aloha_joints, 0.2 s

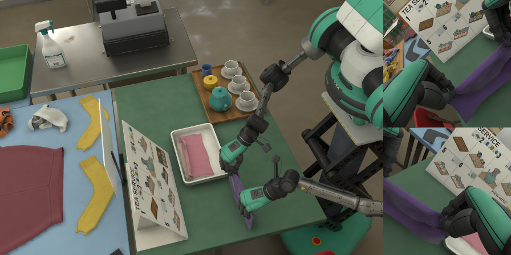R joints 43 13 -59 93 12 -74 53, 511 64 125, 6 10 -99, 98 17 8, 0, tips 16 36 124, 21 50 125, 3 47 125, -13 47 122, -28 49 109. L joints 29 59 -42 111 39 -52 38, 503 225 126, 8 -8 -99, -98 17 -9, 0, tips 16 -36 124, 21 -50 125, 4 -46 125, -12 -47 121, -28 -49 109. Torso joints 342. Base. Camera 759 861 1282, -10 -67 -73, -97 22 -7
[0.504, 1.025, -0.734, 1.941, 0.676, -0.915, 0.666, 0.00, 0.016, -0.036, 0.124, 0.021, -0.050, 0.125, 0.004, -0.046, 0.125, -0.012, -0.047, 0.121, -0.028, -0.049, 0.109, 0.754, 0.222, -1.035, 1.624, 0.213, -1.283, 0.934, 0.00, 0.016, 0.036, 0.124, 0.021, 0.050, 0.125, 0.003, 0.047, 0.125, -0.013, 0.047, 0.122, -0.028, 0.049, 0.109, 0.342, 0.000, 0.000, 0.000]

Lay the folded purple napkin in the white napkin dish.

[0.527, 1.031, -0.721, 1.961, 0.704, -0.950, 0.660, 0.00, 0.017, -0.052, 0.118, 0.020, -0.038, 0.120, 0.005, -0.042, 0.123, -0.012, -0.047, 0.122, -0.028, -0.049, 0.109, 0.769, 0.225, -1.019, 1.652, 0.233, -1.321, 0.922, 0.00, 0.017, 0.051, 0.118, 0.019, 0.038, 0.120, 0.005, 0.042, 0.123, -0.013, 0.047, 0.122, -0.028, 0.049, 0.109, 0.342, 0.000, 0.000, 0.000]
